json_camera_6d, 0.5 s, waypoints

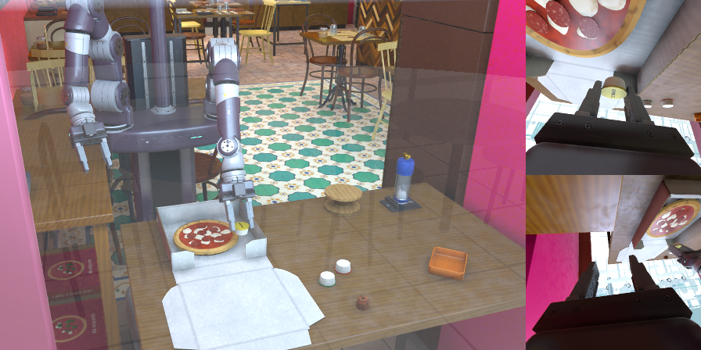R -469 -27 1523, 35 91 -22, 85 -21 49, 55. L -60 141 1497, 16 98 -14, 95 -11 29, 42. Base. Camera 1610, 1 -92 -40
{"right": {"position": [-0.469, -0.027, 1.523], "rotation": [-0.400, 0.359, 0.843, 0.846, -0.209, 0.491], "gripper": 0.055}, "left": {"position": [-0.060, 0.141, 1.497], "rotation": [-0.270, 0.175, 0.947, 0.950, -0.112, 0.292], "gripper": 0.042}, "base": [0.000, 0.000, 0.000]}

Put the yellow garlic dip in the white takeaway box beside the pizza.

{"right": {"position": [-0.469, -0.027, 1.523], "rotation": [-0.401, 0.359, 0.843, 0.846, -0.208, 0.491], "gripper": 0.055}, "left": {"position": [-0.058, 0.190, 1.512], "rotation": [-0.270, 0.175, 0.947, 0.950, -0.112, 0.292], "gripper": 0.040}, "base": [0.000, 0.000, 0.000]}
